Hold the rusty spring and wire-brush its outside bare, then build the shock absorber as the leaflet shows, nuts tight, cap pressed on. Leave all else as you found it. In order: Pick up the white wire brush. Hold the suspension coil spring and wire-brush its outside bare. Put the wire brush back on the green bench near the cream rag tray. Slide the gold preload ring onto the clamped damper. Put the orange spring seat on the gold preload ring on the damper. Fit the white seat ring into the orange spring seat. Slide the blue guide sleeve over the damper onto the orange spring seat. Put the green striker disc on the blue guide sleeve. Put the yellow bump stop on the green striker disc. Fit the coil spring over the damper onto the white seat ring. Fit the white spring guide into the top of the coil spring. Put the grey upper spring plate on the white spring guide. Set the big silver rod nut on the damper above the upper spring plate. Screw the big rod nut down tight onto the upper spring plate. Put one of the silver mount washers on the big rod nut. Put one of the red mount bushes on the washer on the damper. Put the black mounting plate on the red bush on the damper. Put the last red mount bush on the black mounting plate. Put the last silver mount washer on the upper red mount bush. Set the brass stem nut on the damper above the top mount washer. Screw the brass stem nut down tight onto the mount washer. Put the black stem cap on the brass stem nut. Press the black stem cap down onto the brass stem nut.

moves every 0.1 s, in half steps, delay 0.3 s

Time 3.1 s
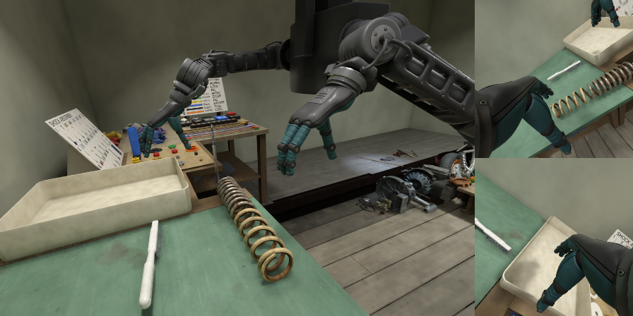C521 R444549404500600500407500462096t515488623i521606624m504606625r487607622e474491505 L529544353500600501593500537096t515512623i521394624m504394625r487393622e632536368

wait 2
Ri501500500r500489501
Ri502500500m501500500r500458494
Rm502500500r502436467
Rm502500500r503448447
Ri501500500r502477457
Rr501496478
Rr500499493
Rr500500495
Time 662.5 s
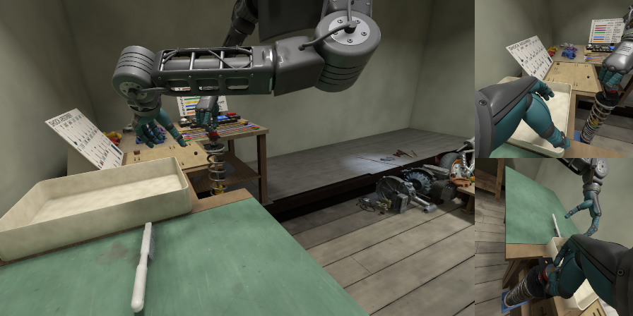C521 R472547441500600499469499405007t517528607i518559608m506543574r490540566e473498555 L449540394530587540579500439091t515506624i521401625m504400625r487401621e541497356

Rt500501500i500499500
Rt501509497i501494496m500500499r500500499
Rt502516493i503488492m500500497r500500497
R500502500500504500500t502520490i504484488
R500502500500520500500i504482487m500500497r500500497
R499502499500540500500t502518489m500500497r500500497
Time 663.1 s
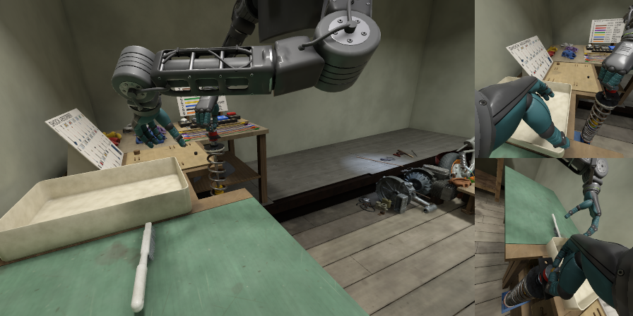C521 R472547441500600500468499405003t517531607i519555608m507543573r490540565e473498555 L449540394530587540579500439091t515506624i521401625m504400625r487401621e541497356

R499504499500564500500m500500497
R499504501500578500500i504482486m500500497r500500497
R499502501500572500500
R499502501500556500500t505517488m500500497r500501497e546530464
R499502501501534501500
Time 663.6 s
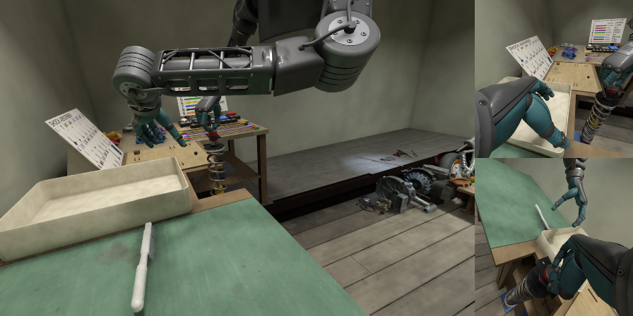C521 R472547442500600500432500427002t515532608i519555608m507543568r490540560e485506551 L449540394530587540579500439091t515506624i521401625m504400625r487401621e541497356

Rm500500497r500501498
hold
Rt507517488m500501498r500501499
Rt506514493i503485490
Rt502505497i501495497m500500501
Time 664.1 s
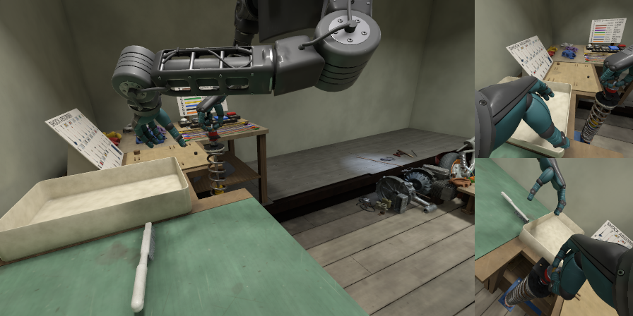C521 R472547442500600500415500447002t513533608i519556609m507544564r490542557e491511546 L449540394530587540579500439091t515506624i521401625m504400625r487401621e541497356

Rt500499500i500501500r500499501
Rt500496500i500503500
Rt499494500i499505500
R497502500t501490500i498512499m500499504r500499504
Rt503492500i498513499m500500506r500499506
Rt504494499i498511499m500500506
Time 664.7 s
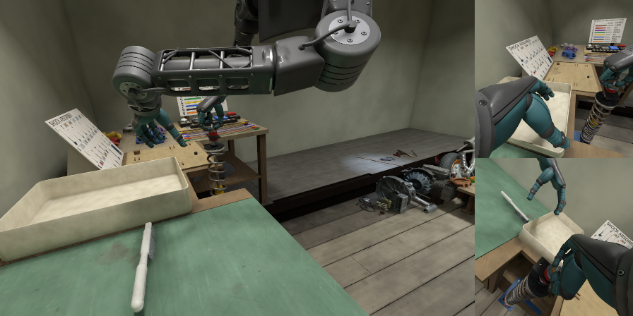C521 R472547442500600500415500447006t513529607i519558608m507544565r490541557e491511546 L449540394530587540579500439091t515506624i521401625m504400625r487401621e541497356

Rt504497499i499502500m500501505r500500505
Rt503499499i500497500m500500504
R500500500500496500500t501505500
R500500500500480500500t499506500r500500501
R500500500500462500500i500499500
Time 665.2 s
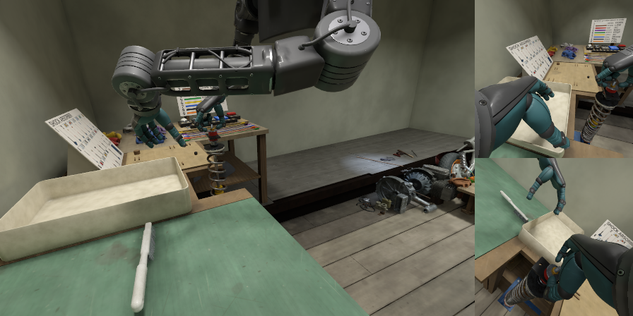C521 R472547442500600500415500448021t517521606i517570607m507544572r490540564e491511546 L449540394530587540579500439091t515506624i521401625m504400625r487401621e541497356

R500502500500452500500m499500501
R500500500499454499500t500502500i500495500
R500500500499472499500t501502500
Rt501503500i501495500
Rt500503500i500495500
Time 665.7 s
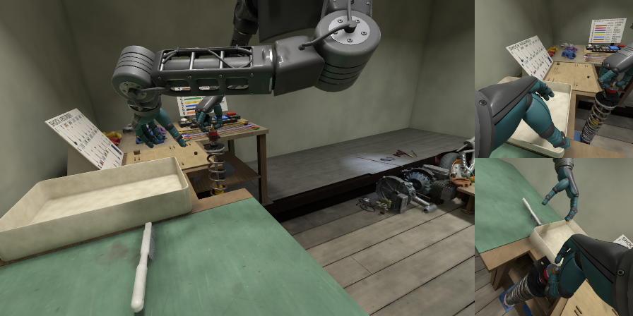C521 R472547442500600500436500423012t517527606i517566608m506543574r490540566e483505552 L449540394530587540579500439091t515506624i521401625m504400625r487401621e541497356

R500500500500500500500t500503500i501495500
Rt500498500i501495500
R500502500i501495500
Ri500495500
Ri500495500
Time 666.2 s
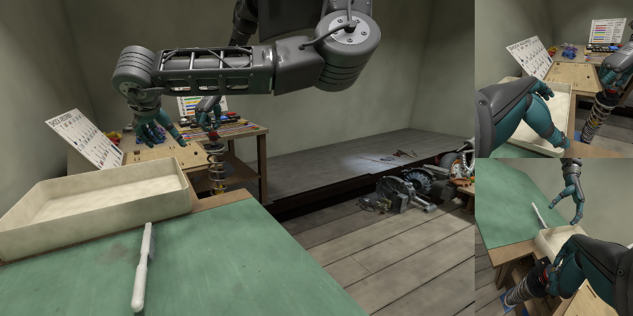C521 R472547442500600500439500420006t517530607i518560608m506543574r490540566e482504553 L449540394530587540579500439091t515506624i521401625m504400625r487401621e541497356

Ri500495500
Rt500501500i500499500
Rt500506498i501496497m500501499r500500499
Rt501513495i502490493m501500497r500500497
Rt502518491i504484488
R501502499500502500500t501517491i503482487m500500497r500500497
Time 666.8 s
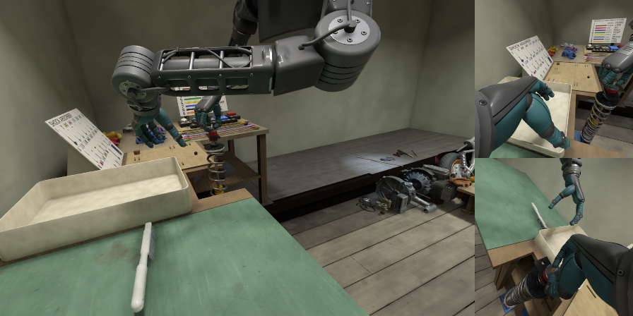C521 R471547441500600500439500420004t518529606i519554608m506543574r490540566e482505553 L449540394530587540579500439091t515506624i521401625m504400625r487401621e541497356

R501502499500520500500t501518490i503480486m500500497r500500497e511510489
R500502500500542500500t502518489m500500497
R500504500500564500500i504479485m500500497r500500497
R499504501500578500500m500500497r500501497
R499504501500574500500
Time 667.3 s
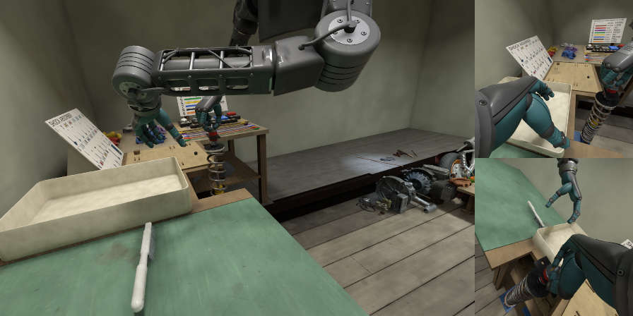C521 R472547442500600500428500430002t516532607i519556609m506543569r490540561e485507550 L449540394530587540579500439091t515506624i521401625m504400625r487401621e541496356

R499504504501558501500t507518488m500500497r500501498e543524452
R499504504501532501500
Rt508518488m500500497r500501498
hold
hold
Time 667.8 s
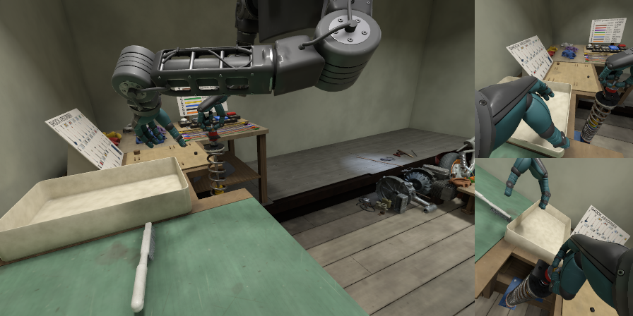C521 R472547441500600500403500476001t513533608i519555609m506543565r490541557e498515538 L449540394530587540579500439091t515506624i521401625m504400625r487401621e541496356

R499504507500528500500t508520486i505478483m500502499r499501500
R499504507500556500500t508521485i505477482
R500502508503566500500i505478482
R504502513503562500500t501518489i505480485e539510442
R506502511501540501500i505481486
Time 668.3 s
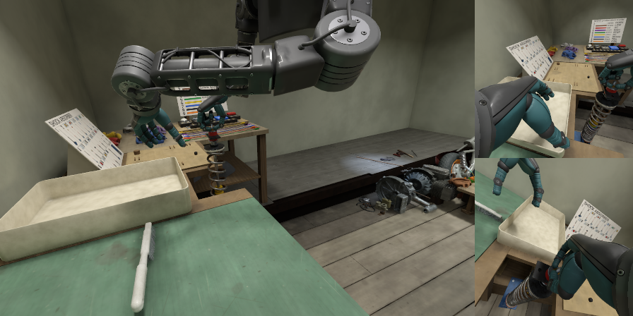C521 R471547441500600499400500497000t520539604i520550606m506545563r489543556e503516533 L449540394530587539579500439091t515506624i521401625m504400625r487401621e541497356

R506502511500516500500
Rt501520487i504482484
Ri505482484
hold
R506504511t500513493i502489490m500500502r501499502
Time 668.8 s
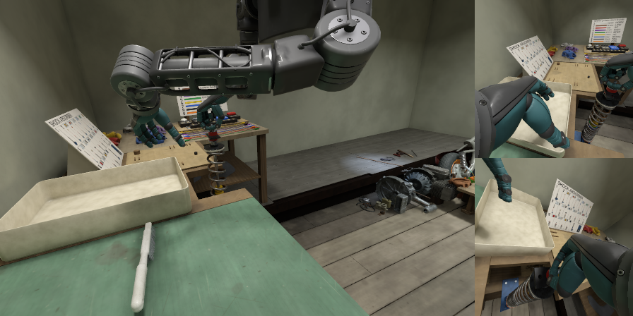C521 R471546441500600499403500526000t520540605i520549607m506545562r489543556e508518524 L449540394530587540579500439091t515506624i521401625m504400625r487401621e541496356

Rt499499499i500505498m500498506r501499505
Rt498490501i498517500m500497508r501497507
Rt498486502i498519501m500499508r500498507
Rt497485503i497518501m500500506r500499505
Rt498490502i499507501m500500503
Rt499497500i499500500m500500502
R499496499r500500501
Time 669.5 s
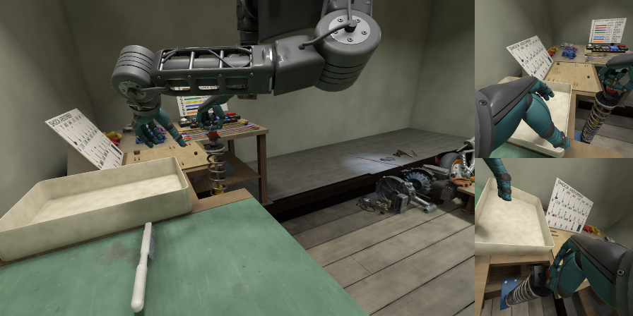C521 R472547443500600500404500526009t518530606i518566607m506543571r490540564e508518525 L449540394530587540579500439091t515506624i521401625m504400625r487401621e541497356

R500486500i500498500m500501502
R500472500t500501500m500501501
R500448500
R497436503500498500500e502500484
R484466530500490500500e503500525
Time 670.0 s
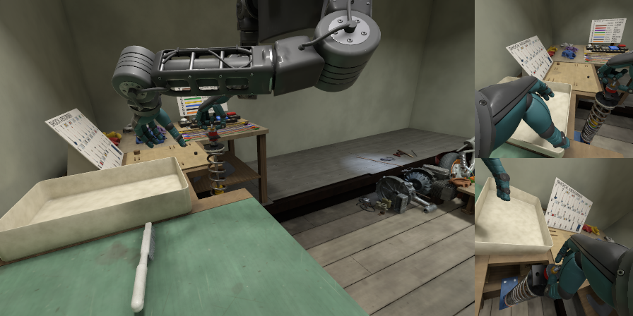C521 R472545443500600500404500526016t517525606i517568608m506544574r490540566e508518524 L449540394530587540579500439091t515506624i521401625m504400625r487401621e541497356

R470508563500484500500e513496574
R459542587501478501500e520488609
R458558591500476500500e507476625
R458562591500476500500e490462630
R455562594500476500500e482448624
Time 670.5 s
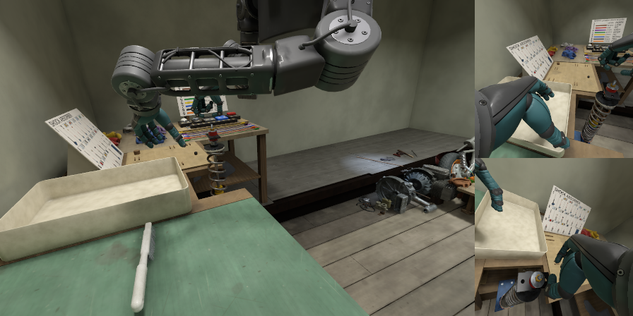C521 R467538452500600499402500518015t517525606i517568608m506544575r490540566e510517536 L449540394530587540579500439091t515506624i521401625m504400625r487401621e541497356

R457562593500476500500e479438619
R457564593500476500500e475432609
R455564591500476500500e473426596
R455562591500476500500e471424582
R455562591500474500500
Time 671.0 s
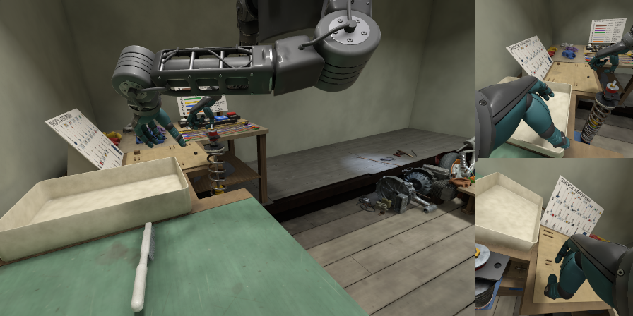C521 R456555477500600500400500495015t517525606i517568608m506544575r490540566e506502569 L449540394530587540579500439091t515506624i521401625m504400625r487401621e541497356

R457560590500476500500
R459556584499478501500
R465550573499480501500
R475536552500486500500
R486520531500492500500
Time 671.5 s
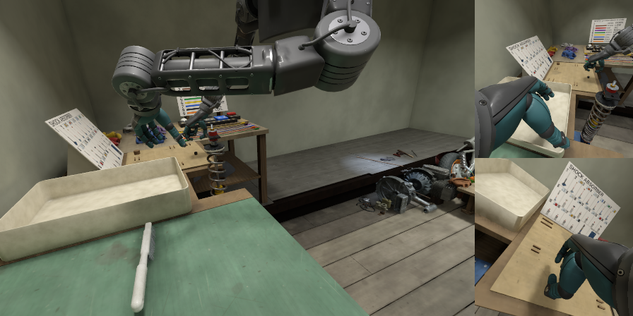C521 R444572501500600500404500472015t517525606i517568608m506544575r490540566e499484586 L449540394530587540579500439091t515506624i521401625m504400625r487401621e541496356

R493510513500496500500
hold
hold
hold
R503508497
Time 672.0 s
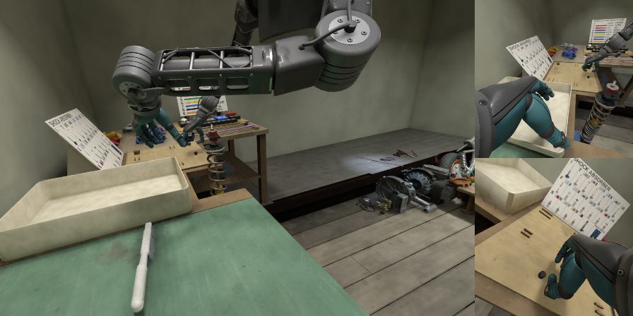C521 R439579512500600500407500463015t517525606i517568608m506544575r490540566e497480588 L449540394530587540579500439091t515506624i521401625m504400625r487401621e541496356

R504516496
R504528493
R504536490
R504536493
R503532497
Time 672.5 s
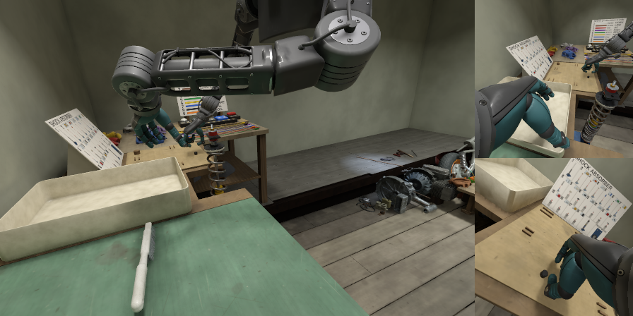C521 R439582511500600500407500463015t517525606i517568608m506544575r490540566e498483587 L449540394530587540579500439091t515506624i521401625m504400625r487401621e541496356

R500526500
R500520500
R500510500
hold
hold
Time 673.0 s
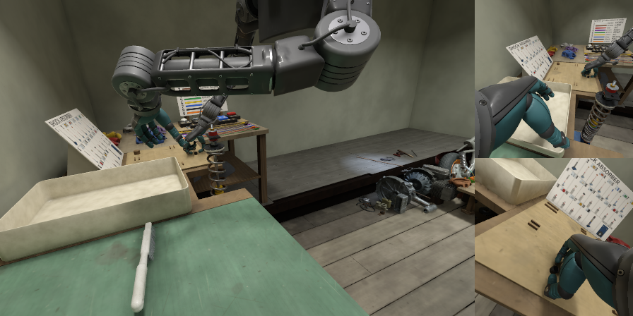C521 R440591510500600500407500463015t517525606i517568608m506544575r490540566e500489583 L449540394530587540579500439091t515506624i521401625m504400625r487401621e541496356

Rt501504500i501495500
hold
Rt500504500i500495500
Ri500495500
Rt500502500i501495500
Rt500498500i501495500
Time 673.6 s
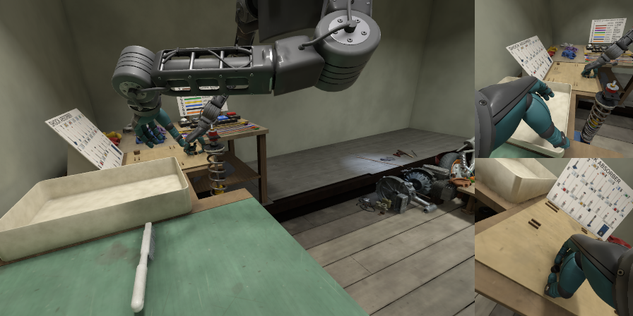C521 R440591510500600500407500463010t518529607i518564608m506544575r490540566e500489583 L449540394530587540579500439091t515506624i521401625m504400625r487401621e541496356

Rt500497500i501495500
Ri500495500
Rt500498500i500495500
Rt500501500i500499500
Rt500504499i500499499m500500499r500500499
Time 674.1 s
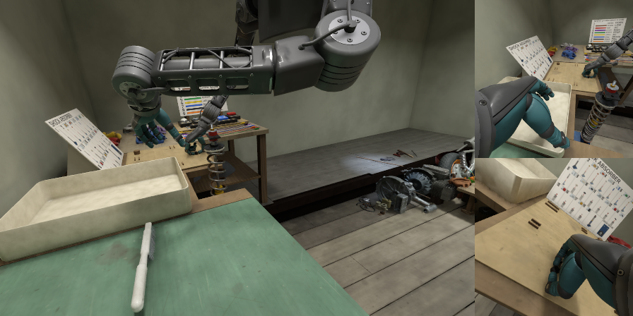C521 R440591510500600500407500463007t517529607i519558608m506544575r490540566e500489583 L449540394530587540579500439091t515506624i521401625m504400625r487401621e541496356

Rt500505498i500498498m500500497r500500497
R500496500
R500490500t500503499i501495498m500500497r500500497
R500478500i501494497m500500497r500500497e487482513
R500464500m500500497r500500497
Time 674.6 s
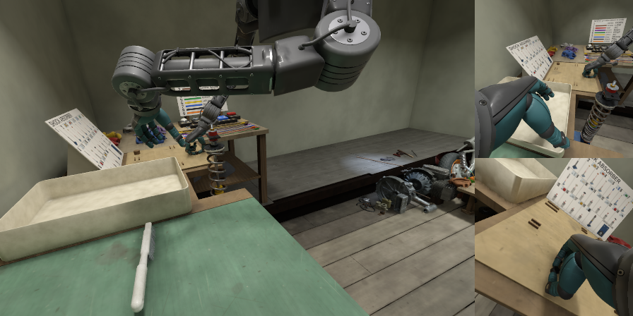C521 R440591510500600500407500463005t517530606i518557608m507544573r490540564e500489583 L449540394530587540579500439091t515506624i521401625m504400625r487401621e541496356

R499464501m500500497r500500497
R500474500
R501484499m500500497r500501498
hold
hold
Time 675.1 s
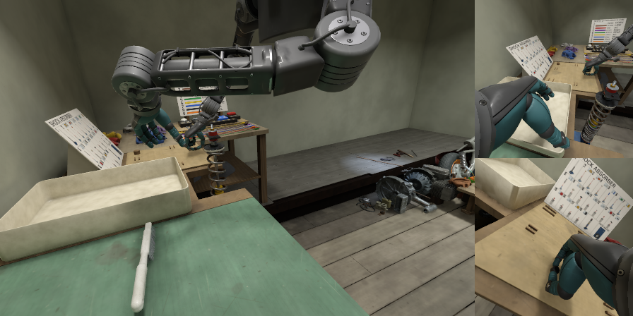C521 R440584510500600500407500463005t518531607i518557609m507544568r490540560e498484586 L449540394530587540579500439091t515506624i521401625m504400625r487401621e541497356

hold
R503492492
R509484477
R519470456
R528458439
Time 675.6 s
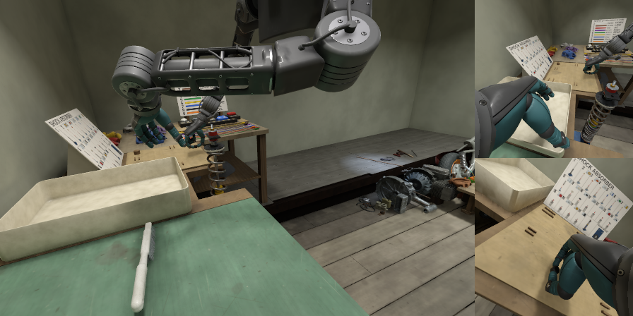C521 R440582510500600500407500463005t518531607i518557609m507544566r490541558e498483587 L449540394530587540579500439091t515506624i521401625m504400625r487401621e541497356

R535450430
R538448424
R538446421
R536444423e502536467
R536446423
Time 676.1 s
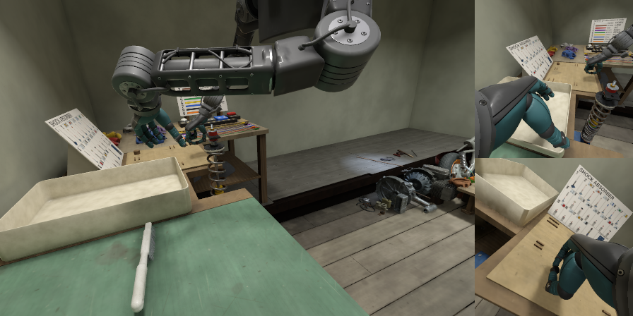C521 R447572495500600500407500463005t518531607i518557609m507544566r490541558e499488583 L449540394530587540579500439091t515506624i521401625m504400625r487401621e541497356

R535446424m500500499r500501499
R536446423
R536446423
R536446423e502546431
R536446423
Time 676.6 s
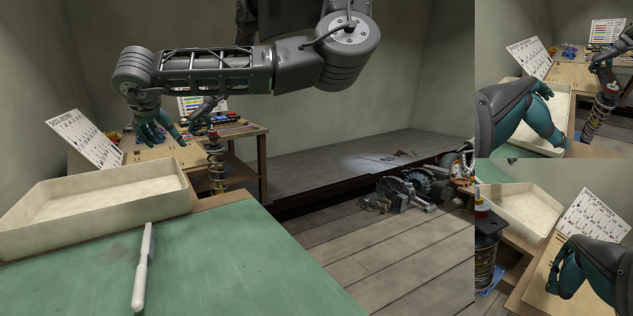C521 R457557474499600500407500463005t518531607i518557609m507544565r490542558e501500571 L449540394530587540579500439091t515506624i521401625m504400625r487401621e541497356

R536446423500498500500
R536446423
R533454428
R528468439
R519494462t499501498
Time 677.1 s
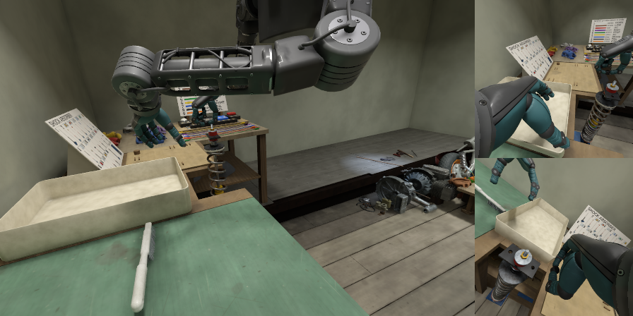C521 R467542453500600500407500462005t518531607i518557609m507544565r490542557e502512550 L449540394530587540579500439091t515506624i521401625m504400625r487401621e541496356

R510514482e497504486
R503516494
hold
hold
hold
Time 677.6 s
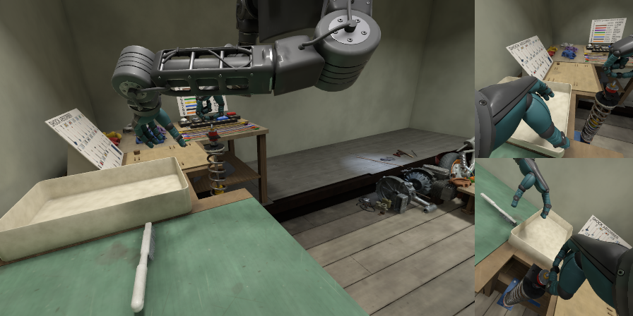C521 R472538442500600500407500462005t517530606i518557609m507544565r490542557e503515539 L449540394530587540579500439091t515506624i521401625m504400625r487401621e541497356

R497504503
R497508503
hold
R500502500
hold
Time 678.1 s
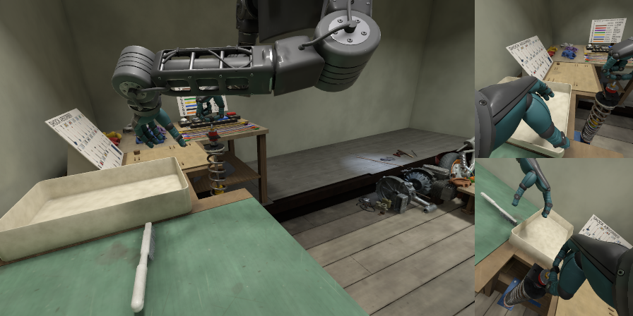C521 R471539442500600500407500462005t517530606i518557609m507544565r490542557e503515540 L449540394530587540579500439091t515506624i521401625m504400625r487401621e541497356

hold
R499506501
R500510500
R500512500
R500510500
R500506500
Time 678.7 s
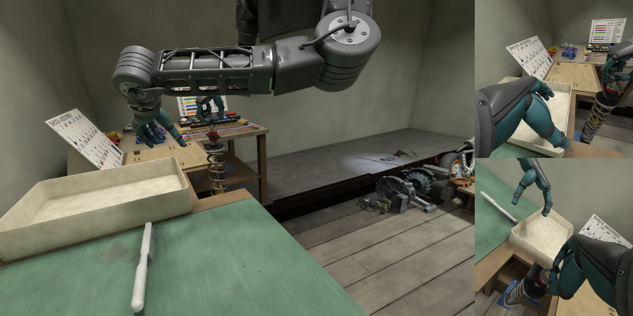C521 R471541442500600500407500462005t517530606i518557609m507544565r490542557e503515540 L449540394530587540579500439091t515506624i521401625m504400625r487401621e541497356

hold
hold
R501504499
R501506499
hold
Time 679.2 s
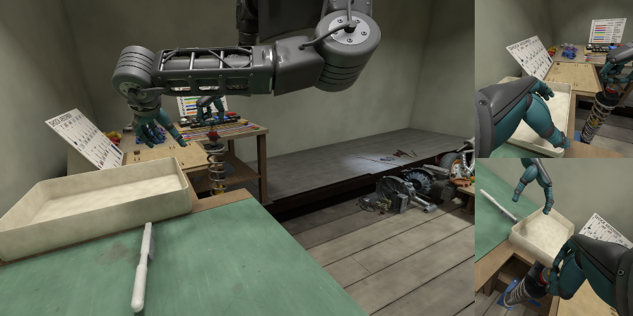C521 R471542442500600500407500462005t517530606i518557609m507544565r490542557e503515541 L449540394530587540579500439091t515506624i521401625m504400625r487401621e541497356

hold
R500502500t500501499i501495497
Rt500501500i500498499
Rt500499500i500501500
Rt500497500i500503500
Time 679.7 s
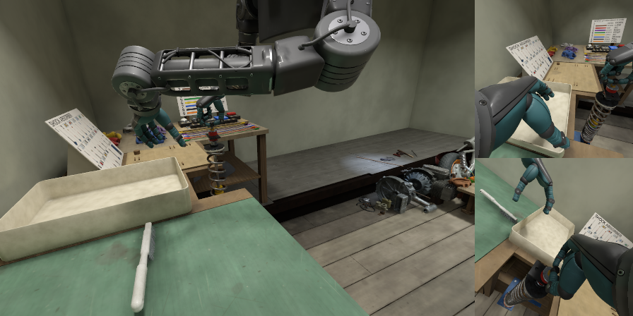C521 R471543442500600500407500462005t517530606i518557609m507544565r490542557e503515541 L449540394530587540579500439091t515506624i521401625m504400625r487401621e541497356

Rt499494500i499506500
Rt499490500i498513499m500499504r500499504
Rt500496500i499510499m500500506r500499505
Rt501501500m500500506r500498506
R500498500i500501500m499500505r500499505
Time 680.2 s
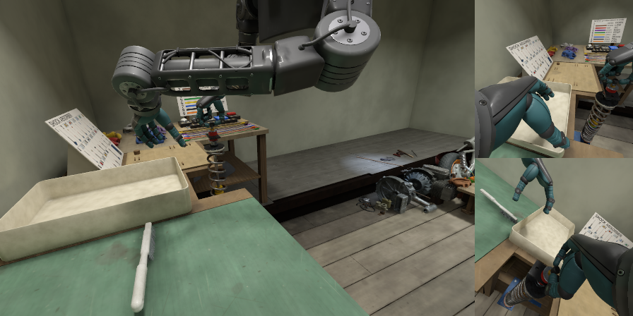C521 R471543442500600500407500462012t516526606i518561608m507544565r490542558e503515541 L449540394530587540579500439091t515506624i521401625m504400625r487401621e541497356

R500490500
R500478500m500500502
R501462499m500500501
R501452499m500500501
R500458500
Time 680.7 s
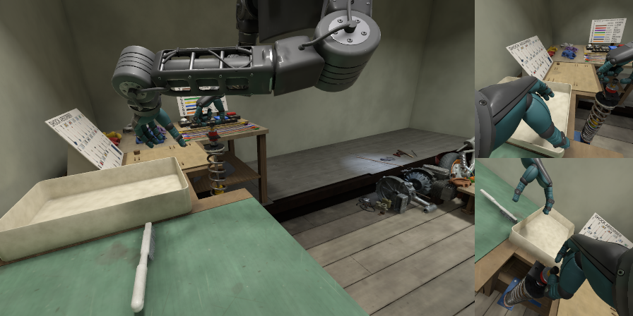C521 R471541442500600500407500462016t517525607i517569608m506543573r490540565e503515540 L449540394530587540579500439091t515506624i521401625m504400625r487401621e541497356

R499470501
hold
R499496499
hold
R500500500
